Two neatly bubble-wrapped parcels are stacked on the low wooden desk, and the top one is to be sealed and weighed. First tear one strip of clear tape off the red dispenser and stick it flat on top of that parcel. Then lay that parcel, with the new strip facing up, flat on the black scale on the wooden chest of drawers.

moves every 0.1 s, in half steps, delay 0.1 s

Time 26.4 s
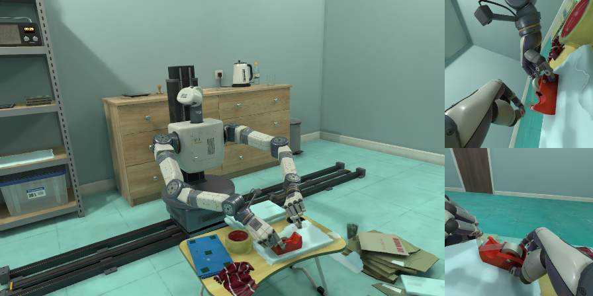C515 R540667495558581511536486408026t514520624i514575625m506545563r490542556l478542551e439639564 L562655506526569432551550570000t516458623i517448625m506455563r490458556l478459551e567610633

L512500507518526477500
L511500504518528477500
L510500506516526476500
L510502506515524478500e476492480
L509504505514520480500e479502483
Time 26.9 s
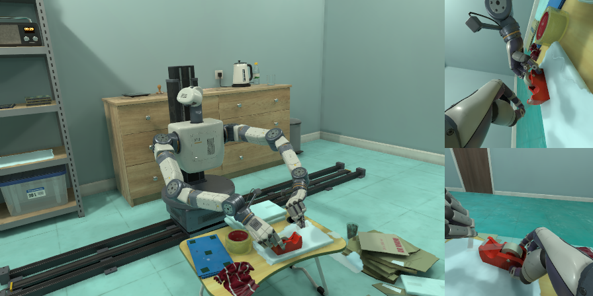C515 R540667495558581511536486408026t515520624i514575625m506545563r490542556l478542551e439639564 L565655507525572436575527560000t515458623i517448625m506455563r490458556l478459551e561599627

L507514505509514486500e485514488
Re498502499 L503522503505508491500e490522492
L504528501
L502528501
L502530501
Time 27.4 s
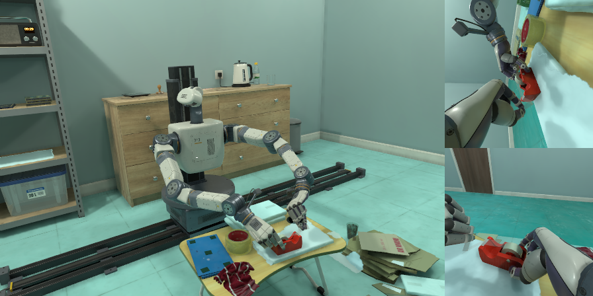C515 R540667495558581511536486408026t514520624i514575625m506545563r490542556l478542551e439639564 L567658509527574439585512551000t515458623i517448625m506455563r490458556l478459551e558602624

L502528501
L502518501t502492498r500499499l500499500
hold
hold
hold
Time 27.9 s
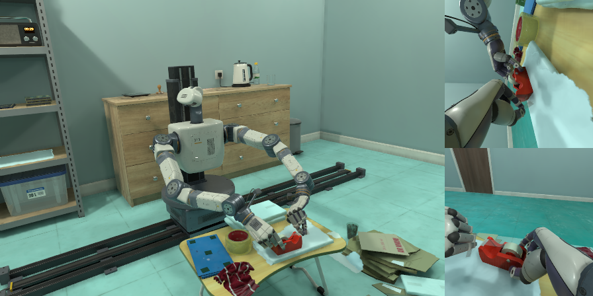C515 R540667495558581511536486408026t514520624i515575625m506545563r490542556l478542551e439639564 L567664509527574439585512551000t515458624i517448625m506455563r490457556l478458551e557607624

L507502503
L514504508
L520504510
L518504509
L518504509
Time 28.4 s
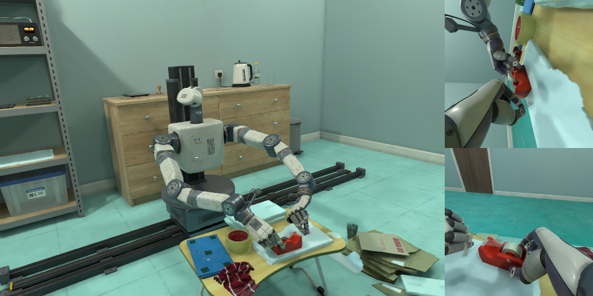C515 R540667495558581511536486408026t514520624i515575625m506545563r490542556l478542551e439639564 L570664510527574439585512552000t515458624i517448625m506455563r490457556l478458551e558607625

L518504509
hold
L506502502
Rt498520496i503479495r500501500 Lt500494497
hold
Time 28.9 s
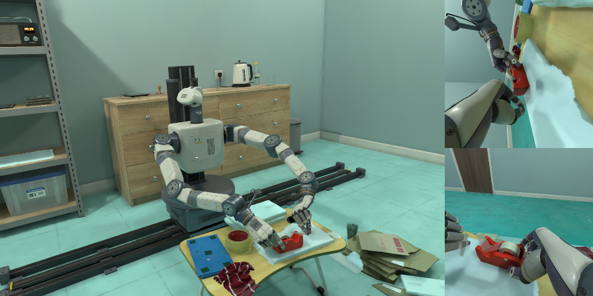C515 R540667495558581511536486408026t516519624i514575625m506545563r490542556l478542551e439639564 L573665512527574439585512552000t516455623i517445626m506455562r490457556l478458551e559608626

hold
hold
L500490500
L500480500
L500476500
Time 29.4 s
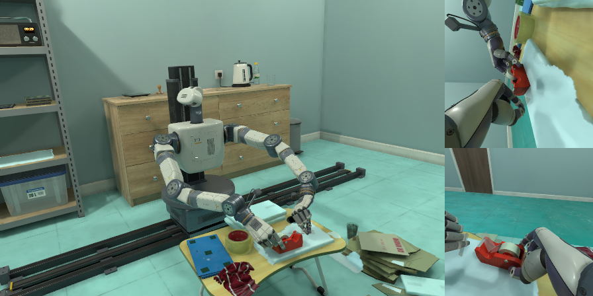C515 R540667495558581511536486408026t515519624i515575625m506545563r490543556l478542551e439639564 L573665511527574439585512552000t516456623i517446626m506455562r490457556l478458551e559607626

L498480499
L498488499
Lt500492497i501511496
hold
hold
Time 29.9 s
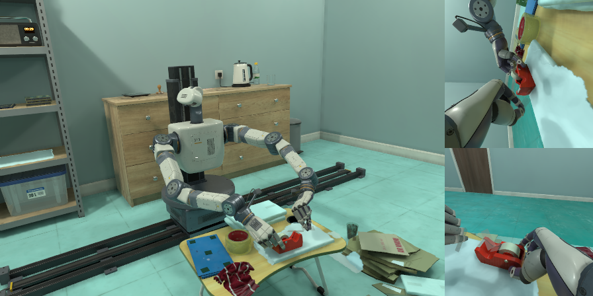C515 R540667495558581511536486408026t515519624i515575625m506545563r490543556l478542551e439639564 L573660511527574439585512552000t516456623i516446626m506455562r490457556l478458551e560604626

L500500500496496505500
L500500500495490509500
L501502503491482514500
L499500502488480515500
L499500502491482514500
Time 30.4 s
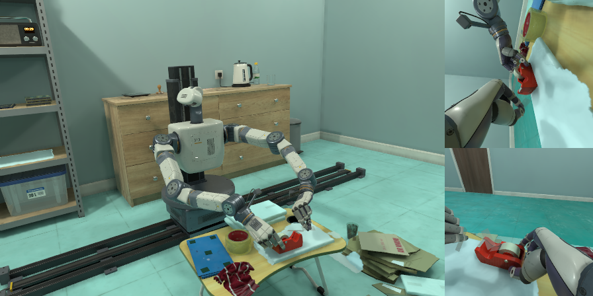C515 R540667495558581511536486408026t515519624i515575625m506545563r490543556l478542551e439639564 L573661511527573438581518556000t516456623i516446626m506455562r490457556l478458551e563604629

L500500500494488510500
L500498500495494507500
L500500500
hold
hold
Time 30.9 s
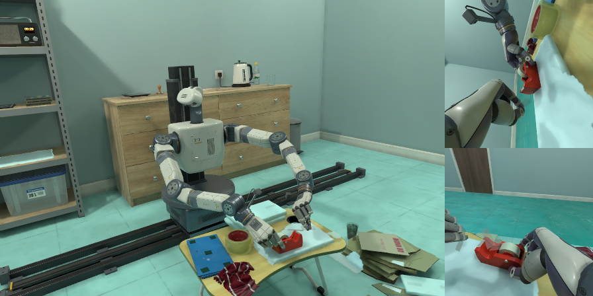C515 R540667495558581511536486408026t515519624i515575625m506545563r490543556l478542551e439639564 L573660512527572436573528562000t515456623i516446626m506455562r490457556l478458551e567606632

L503500508
L509500514
L513500518
L509500516
L506500511
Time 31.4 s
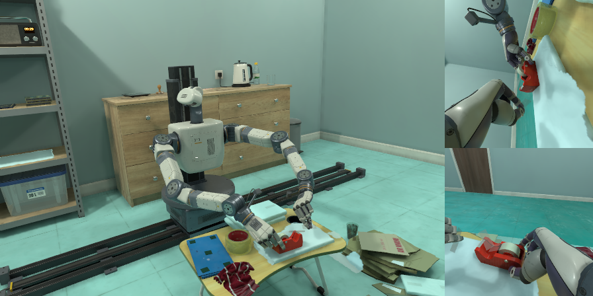C515 R540667495558581511536486408026t515519624i515575625m506545563r490543556l478542551e439639564 L574661514527572436573527562000t515456623i516446626m506455562r490457556l478458551e569605634

hold
hold
L495502502504490501500
L488502504507482505500
L483498504509476505500
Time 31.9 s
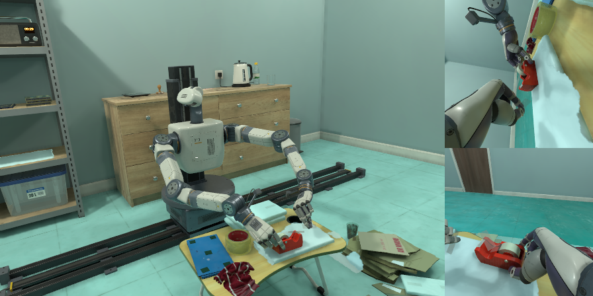C515 R540667495558581511536486408026t515519624i515575625m506545563r490543556l478542551e439639564 L575661515528573437572527564000t515456623i516446626m506455562r490457556l478458551e570604636

L483500506509476505500t502491497
L483500506509474505500
L483500506509474505500
L481498504509474505500
L481498504509474505500
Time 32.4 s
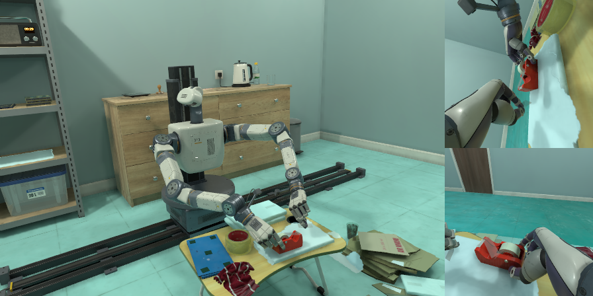C515 R540667495558581511536486408026t515519624i515575625m506545563r490543556l478542551e439639564 L571661517537579451553525581000t515456623i516446626m506455562r490457556l478458551e567593633

L481500504509474505500
L482498502509474505500
L480496501509476505500e460468476
L480496501509476505500e470480482
L482500502510474506500e475488486
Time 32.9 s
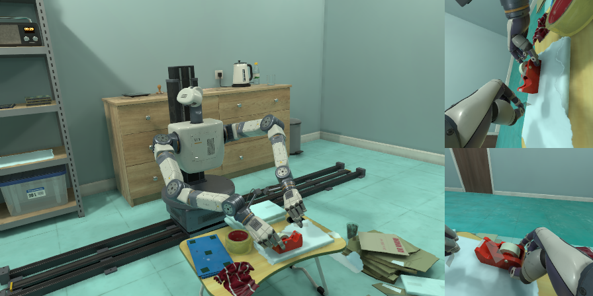C515 R540667495558581511536486408026t515519624i515575625m506545563r490543556l478542551e439639564 L567661518542583464535522591000t515456623i516446626m506455562r490457556l478458551e556581626

L481498499509474505500e469488481
Rt502520495 L481498499509476505500e470490484
L483498500507480505500t502491496i502510496
L489498500
hold
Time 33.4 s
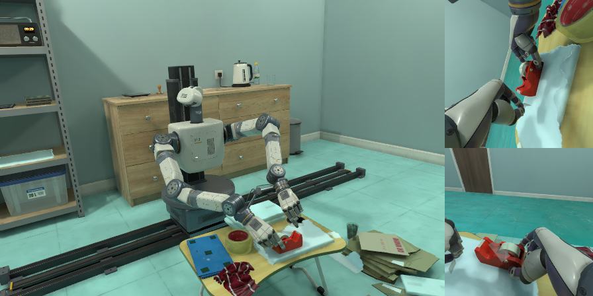C515 R540667495558581511536486408026t515519624i515575625m506545563r490543556l478542551e439639564 L562661519544588479515516598000t515456623i516446626m506455562r490457556l478458551e550578623

hold
hold
L503502503495492502500e517512506
L509504505490486505500e535524515
L515504510483478506500e549534523
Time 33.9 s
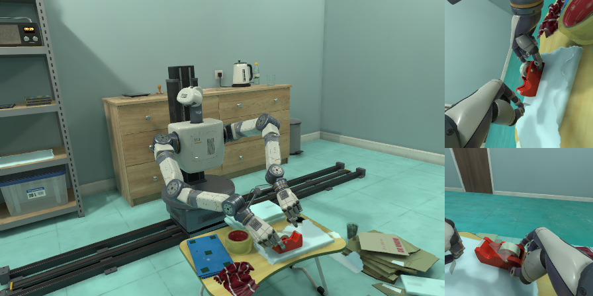C515 R540667495558581511536486408026t515519624i515575625m506545563r490543556l478542551e439639564 L562661519543588480510518598000t516455622i517445626m506455562r490457556l478458551e550579623

L517500511476474506500e552542526
L519500512474472505500e548550525
L520504510474470505500e541558522
L519504507474470507500e530558516
L519504507474470507500e524556516
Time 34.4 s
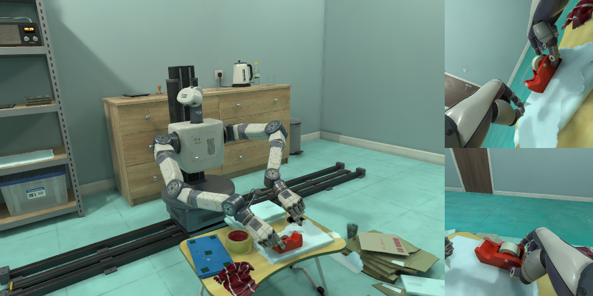C515 R540667495558581511536486408026t515519624i515575625m506545563r490543556l478542551e439639564 L567661522545585473486537592000t516455622i517445626m506455562r490457556l478458551e562590629

L519506507474472507500
L517508506474470505500
L514508503474470505500
L510508502474470505500
L510510502474470507500
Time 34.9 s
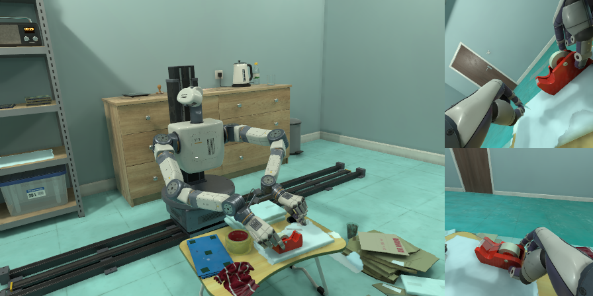C515 R540667495558581511536486408026t515519624i515575625m506545563r490543556l478542551e439639564 L570662523547581466464553577000t516455622i517445626m506455562r490457556l478458551e564601630

L508512501474470507500
L507512498474472505500
L507510498477474504500e473528481
L504508500481478504500
L502506501486484503500
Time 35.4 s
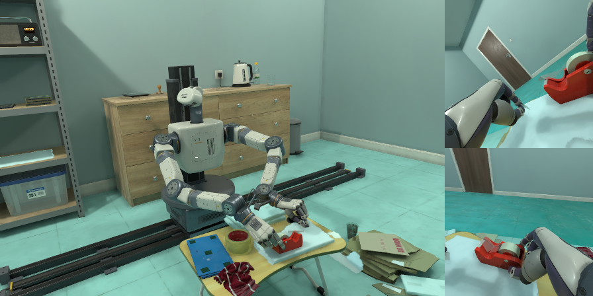C515 R540667495558581511536486408026t515519624i515575625m506545563r490543556l478542551e439639564 L573664522552576461443565550000t516455622i517445626m506455562r490457556l478458551e560610626

hold
hold
L500498500
hold
hold
